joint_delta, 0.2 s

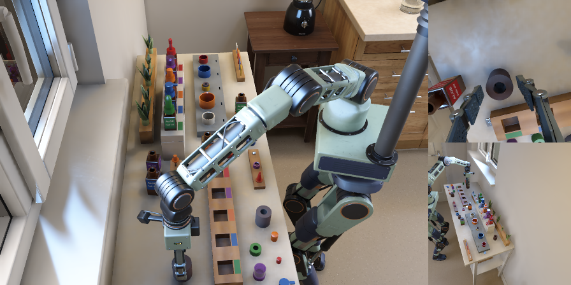R joints -62 60 -16 58 15 64 30, 412 530 73, 0 0 -100, 29 -96 0, 68. Torso joints 403. Base. Camera 200 1086 1067, 16 -70 -69, -97 -22 0

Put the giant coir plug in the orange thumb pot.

R500500500499500500500482 B500500500
